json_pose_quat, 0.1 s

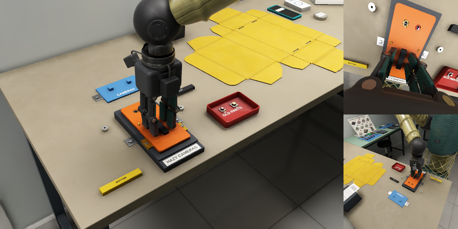R 709 78 49, -1 1 -100, 12 -99 -1, 33. Base. Camera 205 328 536, 67 -37 -64, -48 -88 1
{"arm": {"position": [0.709, 0.078, 0.049], "rotation": [0.005, -0.998, -0.063, 0.004], "gripper": 0.033}, "base": [0.000, 0.000, 0.000]}

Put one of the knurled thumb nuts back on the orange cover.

{"arm": {"position": [0.710, 0.077, 0.059], "rotation": [0.005, -0.997, -0.071, 0.004]}, "base": [0.000, 0.000, -0.001]}
